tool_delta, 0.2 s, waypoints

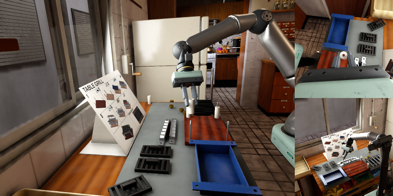R 152 228 678, 6 82 -57, -100 0 -9, 21. Base. Camera 410, -1 29 96, 100 5 0

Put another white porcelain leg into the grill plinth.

R491501513500500500492 B500500500
